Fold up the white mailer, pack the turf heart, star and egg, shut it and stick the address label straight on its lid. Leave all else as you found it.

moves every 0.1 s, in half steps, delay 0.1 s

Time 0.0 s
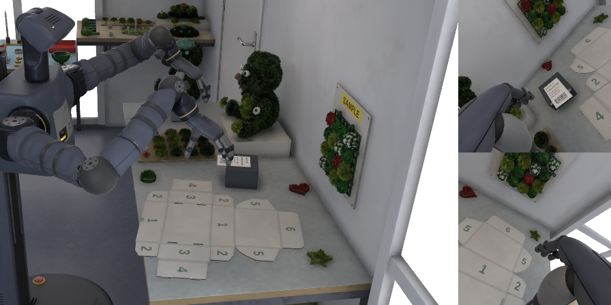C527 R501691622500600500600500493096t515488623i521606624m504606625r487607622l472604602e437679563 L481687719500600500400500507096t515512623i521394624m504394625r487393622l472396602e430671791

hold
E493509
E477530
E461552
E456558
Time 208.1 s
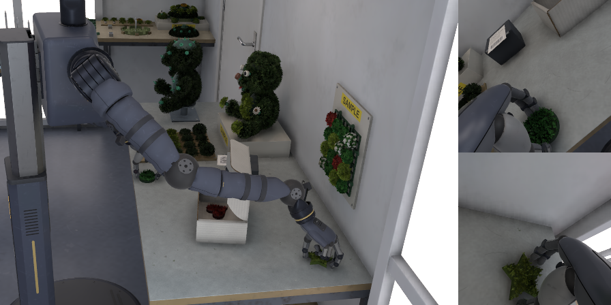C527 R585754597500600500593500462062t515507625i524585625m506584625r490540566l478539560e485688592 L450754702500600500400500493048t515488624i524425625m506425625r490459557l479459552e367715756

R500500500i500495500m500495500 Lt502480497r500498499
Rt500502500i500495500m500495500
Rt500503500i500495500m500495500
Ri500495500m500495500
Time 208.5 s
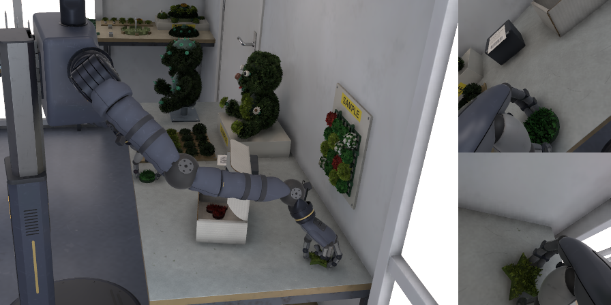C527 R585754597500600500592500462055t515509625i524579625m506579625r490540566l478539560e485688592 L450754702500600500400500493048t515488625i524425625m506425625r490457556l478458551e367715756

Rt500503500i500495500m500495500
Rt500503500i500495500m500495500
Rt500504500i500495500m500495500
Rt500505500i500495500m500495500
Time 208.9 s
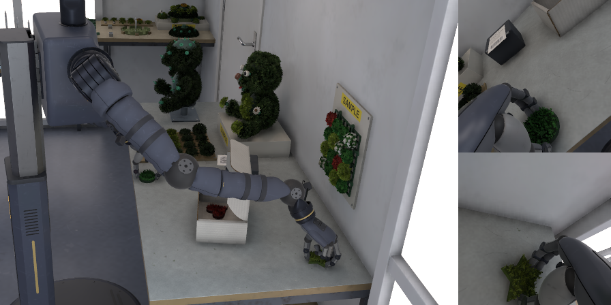C527 R585754597500600500592500462046t515512625i524573626m506573625r490540566l478539560e485688592 L450754702500600500400500493048t516488625i524425625m506425625r490457556l478458551e367715756

Rt500505500i500495500m500495500
Rt500501500i500494500m501500500
Rt500506499i500498499m500498499r500500499l501500499
Rt501513498i499496499m500495498r500500497l501500498
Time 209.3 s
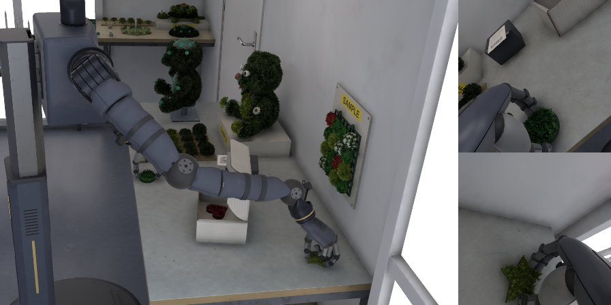C527 R585754597500600500592500462040t515513625i524568626m506569626r490540566l478539560e485688592 L450754702500600500400500493048t516488625i524425625m506425625r490457556l478458551e367715756

Rt501518497i499495498m499492497l501500497
Rt501513498i499495499m500493498r500500497
Rt500514498i500493498m500491497r500500497l501500497
Rr500500497
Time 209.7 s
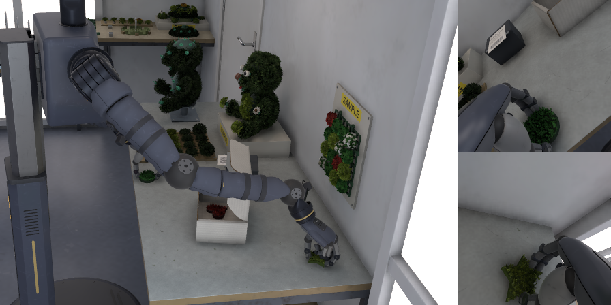C527 R585754597500600500592500462038t516516624i523568625m506570625r490540563l479539557e485688592 L450754702500600500400500493048t516488625i524425625m506425625r490457556l478458551e367715756

Rt500515498r500500497l500500498
Rr500500497l500500498
Rt501516498i499494499l500500498
R500486500m499490497r500501497l500501498 L500488500
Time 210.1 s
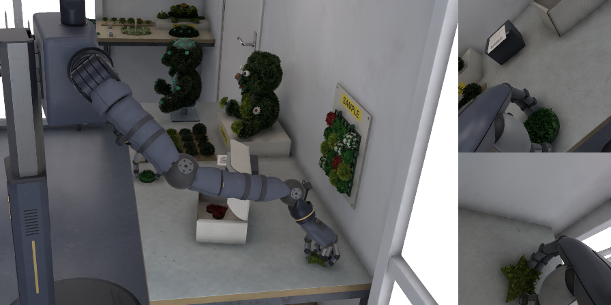C527 R585754597500600500592500462038t515515624i524567625m507570625r490540560l479539555e485688592 L450754702500600500400500493048t516488625i524425625m506425625r490457556l478458551e367715756

R500460500l500501498 L500466500
R491438495t501517497i499493498 L506448503
R480426487r500501499l500501499 L512442504e530504502
R467424479500498500500t501519497l500501499 L521444507
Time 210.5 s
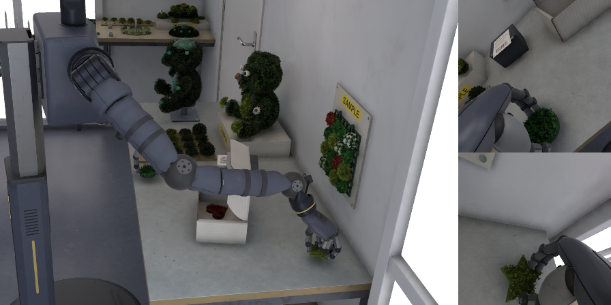C527 R585746596500600500592500462038t515515625i523567625m507569625r490541557l478540552e484687588 L451748703500600500400500493048t516488624i524425625m506425625r490457556l478458551e368716755

R455428478500496500500i500492498m499489496r500501499e464476426 L535446513
R436442483500492502500r499501499e454474421 L541450514
R414462492501488506500r499502499e444470420 L537454513
R401480500501484508500 L527466512
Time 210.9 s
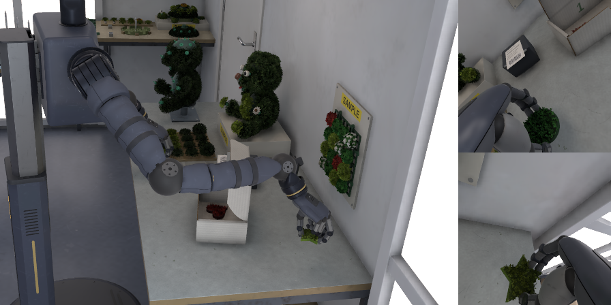C527 R575731592500600499594500465037t515515625i524567625m506569625r490542556l478541551e475683572 L458736705500600500400500493048t516488624i524424625m506425625r490457556l478458551e378717755

R396490504499480508500 L511484506
R392494507499480508500
R392494507501480508500
R404496509501482506500e464392440
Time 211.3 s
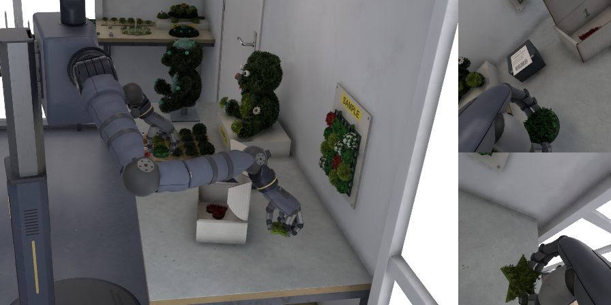C527 R552728592495600498597504478037t515515625i524567625m506569625r490543556l478541551e462673555 L461731706500600500400500493048t516488624i524424625m506425625r490457556l478458551e383717755

R420498507501484506500e494360459
R432498509501486506500e523330483
R430498511499486506500e539324513
R412496508499484506500e525348526
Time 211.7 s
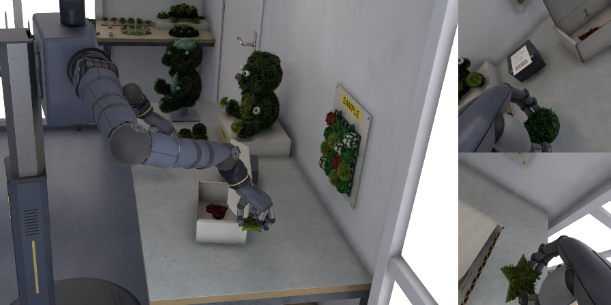C527 R533727594492600497599508490037t515515625i524567625m506569625r490543556l478541551e460643547 L461731706500600500400500493048t516488624i524424625m506425625r490457556l478458551e383718755

R396496508501480508500
R393494512501478508500
R402496525501476504500
R421500546502470500500
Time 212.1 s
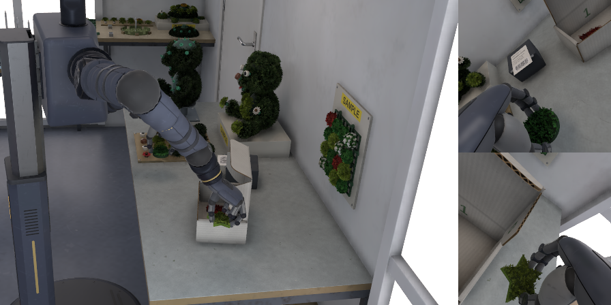C527 R512726597488599495599512505037t515515625i524567625m506569625r490543556l478541551e461618551 L461731706500600500400500493048t516488624i524424625m506425625r490457556l478458551e383718755

R445504565504466499500
R471506581505464497500
R492508588505464493500
R504510589507466491500
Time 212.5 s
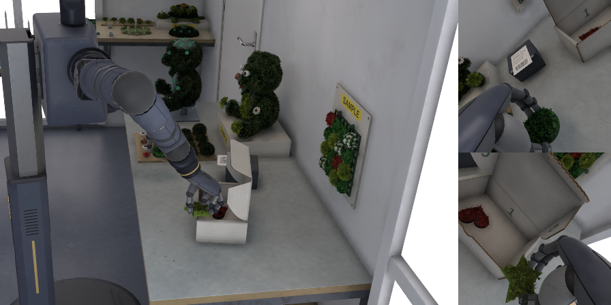C527 R499727610491599495595510529037t515515625i524567625m506569625r490543556l478541551e460621549 L461731706500600500400500493048t516488624i524424625m506425625r490457556l478458551e383718755

R510508586509468491500 L500500500
R510506576507472491500
R508504558505478493500
R504502529
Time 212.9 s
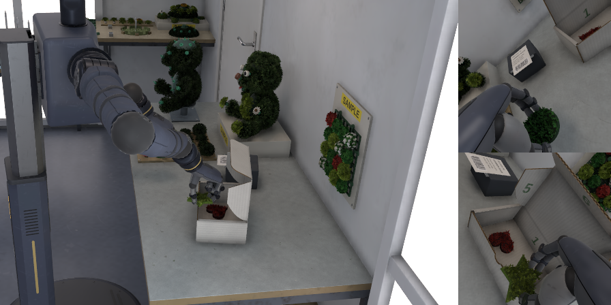C527 R501728629498600499586502552037t515515625i524567625m506569625r490543556l478541551e459645546 L461731706500600500400500493048t516488624i524424625m506425625r490457556l478458551e383718755

R501500508
hold
hold
R520508501
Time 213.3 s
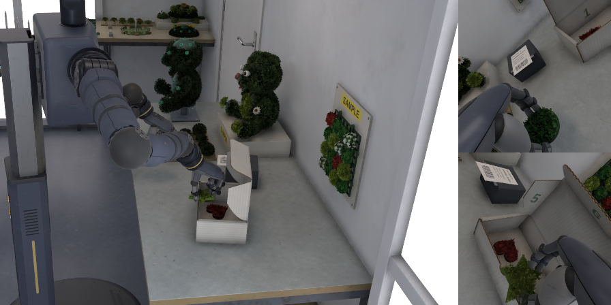C527 R501729632500600500583500556037t515515625i524567625m506569625r490543556l478541551e458651547 L461731706500600500400500493048t516488624i524424625m506425625r490457556l478458551e383718755

R542518500
R552528501 Li500509498m499509497
R552538501
R536552501
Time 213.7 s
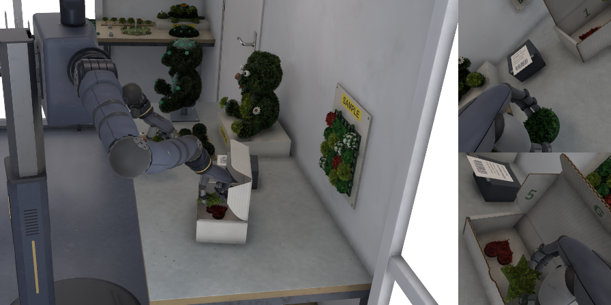C527 R509732633500600500583500556037t515515625i524567625m506569625r490543556l478541551e458659548 L461731706500600500400500493048t516488624i524424625m506425625r490457556l478458551e383718755

R516562500
R504564501
R500560500
R500548500t502520497
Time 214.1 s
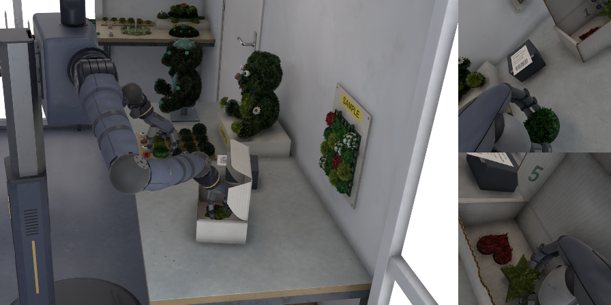C527 R514745633499600500583500556037t515515625i524567625m506569625r490543556l478541551e457672552 L461731706500600500400500493048t516488624i524424625m506426625r490457556l478458551e383718755

R500536500t501515498i499495499m500492498
R500518500t500505500i500498500m500497500
Rt500499500i500501500m500501500
Rt500498500i500502500m500502500
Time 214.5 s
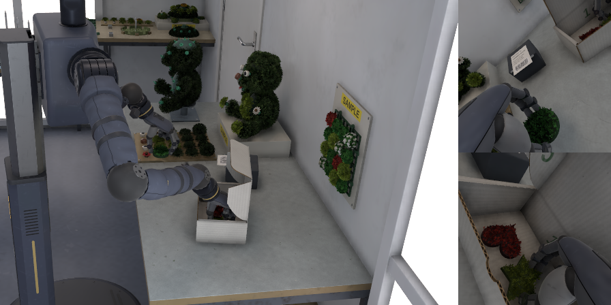C527 R514753633500600500583500556038t516515625i523567625m507569626r490543556l478541551e455677554 L461731706500600500400500493048t516488625i524424625m506426625r490457556l478458551e383718755

Rt500497500i500503500m500503500
Rt500496500i500504500m500504500
Ri500509500m500508500r500498504l500499501
Rt500501500i500508500r500499504l501498505
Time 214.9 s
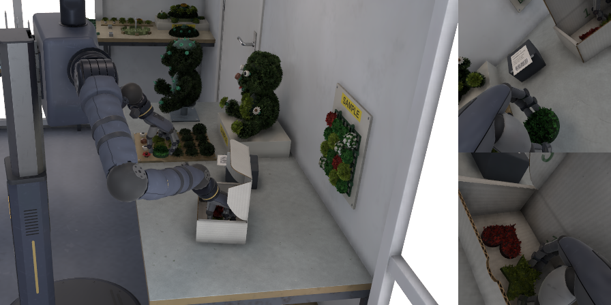C527 R514753633500600500583500556046t515511625i524571625m507574626r490543556l478541551e455677554 L461731706500600500400500493048t516488625i524424625m506426625r490457556l478458551e383718755

Rt500504500i500506500r500498507l500499504
Rr500500504l500499503
Rr500500503l500500502
Rr500500502
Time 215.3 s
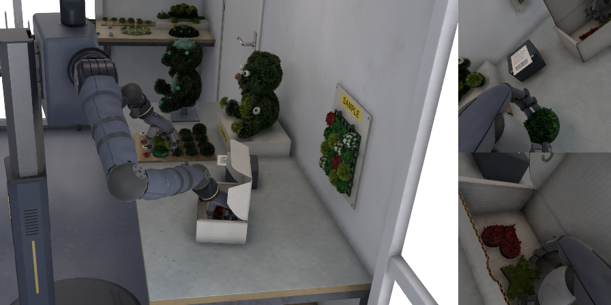C527 R514753633500600500583500556050t516513625i524579625m507579626r490541562l478540556e455677554 L461731706500600500400500493048t516488625i524424625m506426625r490457556l478458551e383718755

Rr500500502l501500502
Rr500500502
Rr500500502l501500502
R500496500
R500476500r500499501
R500450500l500500501
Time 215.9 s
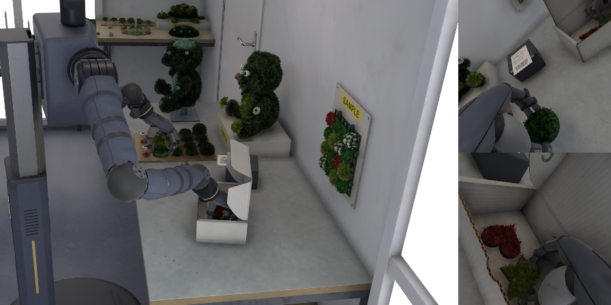C527 R514753633500600500583500556050t516514625i524579625m507579626r490541566l479539559e455677554 L461731706500600500400500493048t516488625i524424625m506426625r490457556l478458551e383718755

R496428501
R488418500
R464426499
R440442498
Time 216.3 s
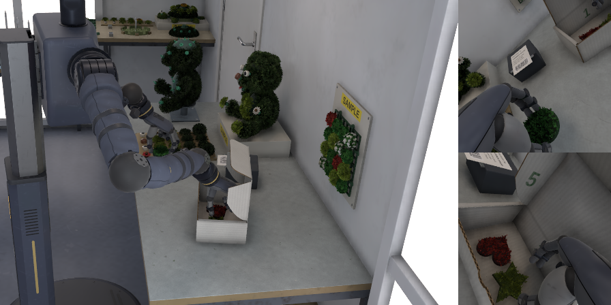C527 R513739633500600500583500556050t516514625i524579625m507579626r490540566l478539559e457667550 L461731706500600500400500493048t516488625i524424625m506426625r490457556l478458551e383718755

R436460499
R443476500
R468490500
hold
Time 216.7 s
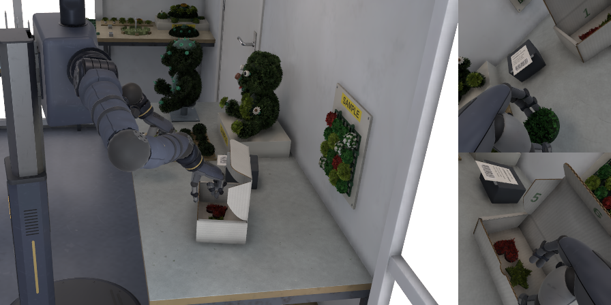C527 R500729632500600500583500555050t516514625i524579625m507579626r490540566l478539559e458651546 L461731706500600500400500493048t516488624i524424625m506426625r490457556l478458551e383718755

hold
hold
hold
B500500491
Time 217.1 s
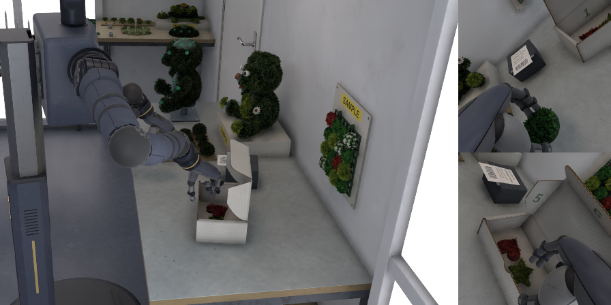C527 R499729632500600500583500555050t516514625i524579625m507579626r490540566l478539559e458650546 L461731706500600500400500493048t516488625i524424625m506426625r490457556l478458551e383718755

Lt500481497i499510499 B500500475
L500500498 B500500457
R498500496 B500500445
L500500496500502500500 B500500437
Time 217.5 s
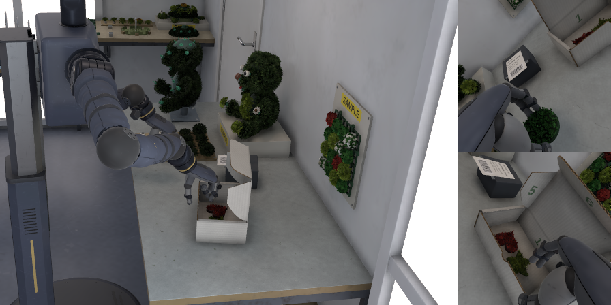C527 R496729625500600500587500550050t516514625i524579625m507579626r490540566l478539559e449650542 L464731701500600500400500500048t515488624i524425625m506426625r490457556l478458551e389718755

B500500435
R500500502500502500500 B500500438
B500500446
B500500459
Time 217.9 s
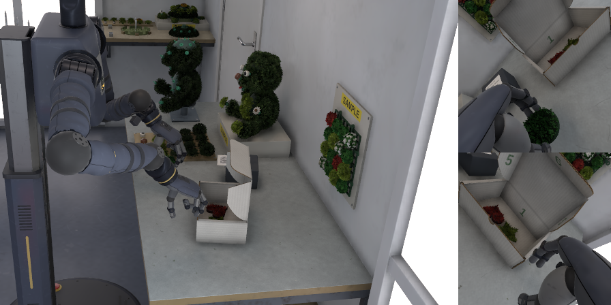C527 R486729604500600500595500531050t516514625i524579625m507579626r490540566l478539559e424650532 L469731685500600500402500520048t515488624i524425625m506426625r490457556l478458551e406718753

B500500475
R500498502 L500498502
R501498504500498500500 L501500504
L501500504
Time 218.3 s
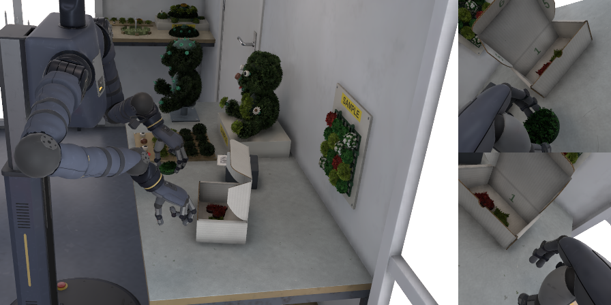C527 R480729596500600500597500523050t516514625i524579625m507579626r490540566l478539559e412650529 L470731678500600500404500529048t515488624i524425625m506426625r490457556l478458551e414718751

hold
Lt502481498m500508498
L498500498500498500500
hold
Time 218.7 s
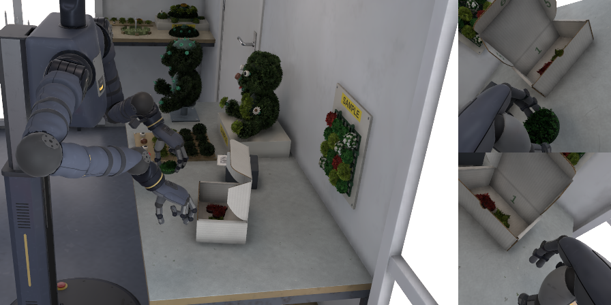C527 R480729596500600500597500524050t516514625i524579625m507579626r490540566l478539559e413650529 L470731679500600500404500528048t515488624i524425625m506426625r490457556l478458551e413718751

hold
L516498480500508502500
L536496458499518504500
L553496440499524504500
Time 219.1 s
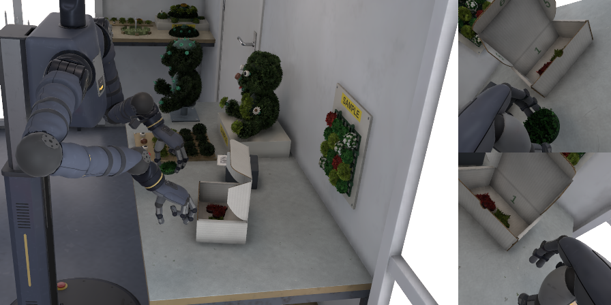C527 R480729597500600500597500524050t516514625i524579625m507579626r490540566l478539559e413650529 L471731677500600500405500530048t515488624i524425625m506426625r490457556l478458551e415718749

L560496428499528504500
L565492423499530504500
L566492425498528502500
L566494427498520498500
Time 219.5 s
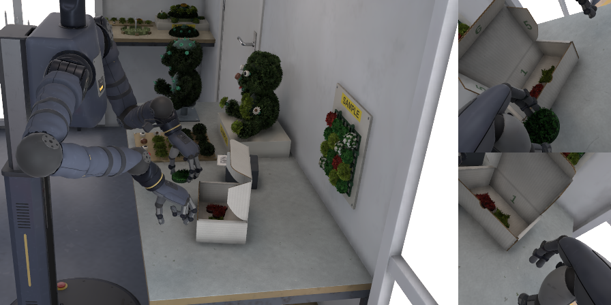C527 R480729596500600500597500524050t516514625i524579625m507579626r490540566l478539559e413650529 L484730662496600500413496549048t515488624i524425625m506426625r490457556l478458551e431717738

L565494431499512494500
L555494441498508492500
L541496454499504494500
L521498475
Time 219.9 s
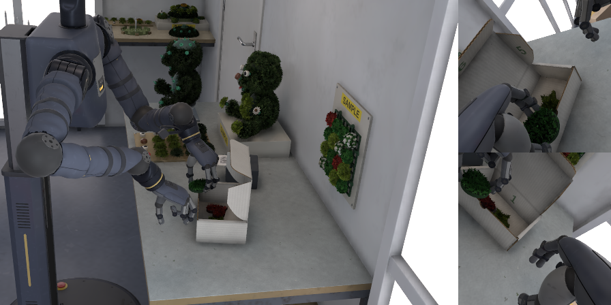C527 R480729596500600500597500524050t516514625i524579625m507579626r490540566l478539559e413650529 L498729647498600500419498559048t515488624i524425625m506426625r490457556l478458551e443712726

hold
L500500502500500498500
hold
hold
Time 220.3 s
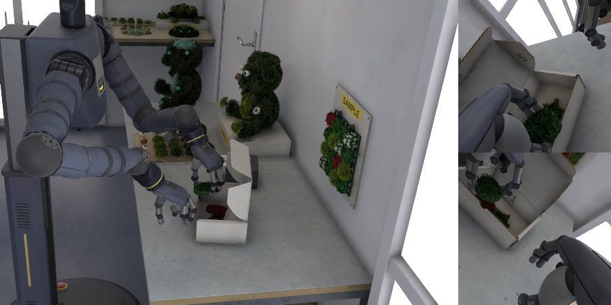C527 R480729597500600500597500524050t516514625i524579625m507579626r490540566l478539559e413650529 L501729644500600500419500559048t515488624i524425625m506426625r490457556l478458551e445711723

hold
L525510501
L547522502
L556536502
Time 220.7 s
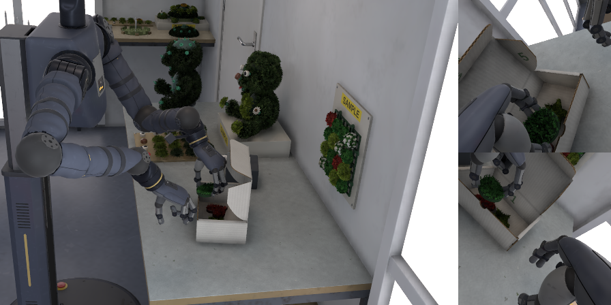C527 R480729596500600500597500524050t516514625i524579625m507579626r490540566l478539559e413650529 L504730644500600500419500559048t515488624i524425625m506426625r490457556l478458551e446711723

L551550501
L531562500
L510568500
L500558500
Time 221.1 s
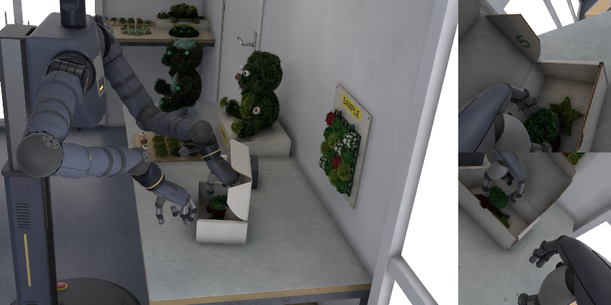C527 R481729596500600500597500524050t516514625i524579625m507579626r490540566l478539559e413650529 L513742644499600500419499559048t515488624i524425625m506426625r490457556l478458551e448709722

L498540502t502485499i499507499m500506499
L500520500t501495500i499503500m500502500
L500508500t500501500i500499500m500499500
Lt499502500i500498500m500498500
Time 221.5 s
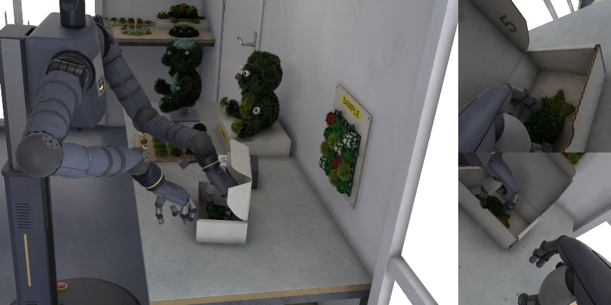C527 R480729597500600500597500524050t516514625i524579625m507579626r490540566l478539559e413650529 L513750644500600500419500559049t516489625i524424626m506425625r490457556l478458551e445711722

Lt500503500i500497500m500497500
Lt500504500i500496500m500496500
Li500493500m500493500r500502504l500501501
Lt500499500m500494500r500501503l501502505
Li500497500r500502507l500501504
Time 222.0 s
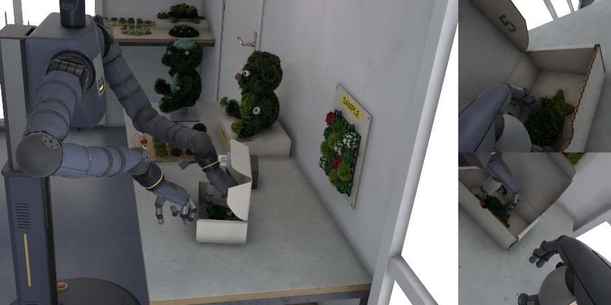C527 R480729596500600500597500524050t516514625i524579625m507579626r490540566l478539559e413650529 L513750644500600500419500559060t516494625i524418626m506419625r490458558l478459552e445711722

Ll500501503
Lr500500504l500500502
Lt499499500r500500502
Lr500500502l500500502
hold
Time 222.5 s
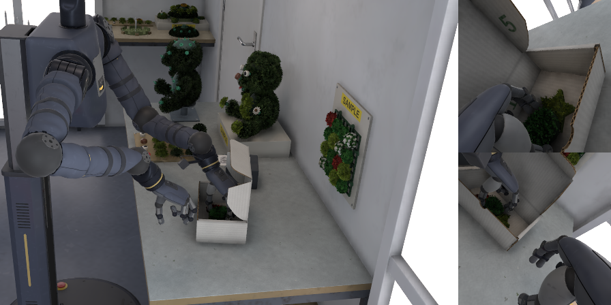C527 R480729596500600500597500524050t516514625i524579625m507579626r490540566l478539559e413650529 L513750644500600500419500559060t515491625i524416626m506416625r490459564l478460557e445711722

Lr500500502l500500502
R512500499500492500500i500501500 L500484500
R533502499503478497500 L500456500e516490507
R549504498505468493500t499499500i500502500m500501500 L492434500l501501501
R554504497505466493500 L476420501
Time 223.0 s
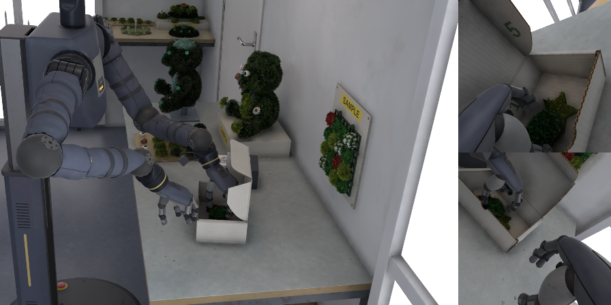C527 R484729596500600501595499531050t516514625i524579625m507579626r490540566l478539559e413651530 L513745644500600500419500559060t515491625i524416626m506416625r490459566l478460559e447710722

R556502496505464493500t499498500i500502500m500502500 L452420504
R557502498505464493500 L430432509
R555502499505464493500t500498500i500502500m500502500 L435434520500496500500t500498500i500501500m500501500
R555502499505464493500 L463420537498492498500t500493500i500503500m500504500r500500498l500500499e514490528
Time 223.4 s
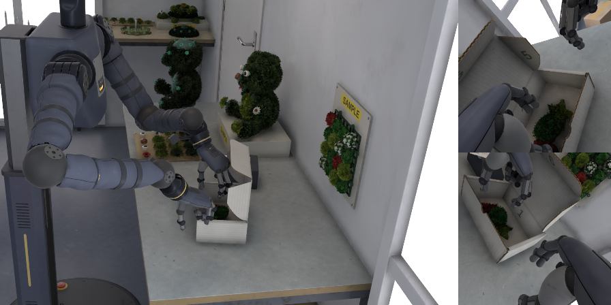C527 R496730596505600506583493555053t515513625i524581625m507581626r490540566l478539559e416658531 L503729645500600500419500559060t515491625i524416626m506416625r490459566l479461560e446710724

R557502498505464493500t500498500i500502500m500502500 L488410550498490498500t500499500i500501500m500501500r500500499l500499500e549464549
R557504498505462493500 L501408555498490500500t500493499i500504499m500504499r500500498l500500499e568444561
R557504498505462493500t500498500i500502500m500502500 L505406554498490500500t500501500i500501500m501500500r500500501l500500501e573430562
R557502498505464493500 L503406554498488500500e562432552
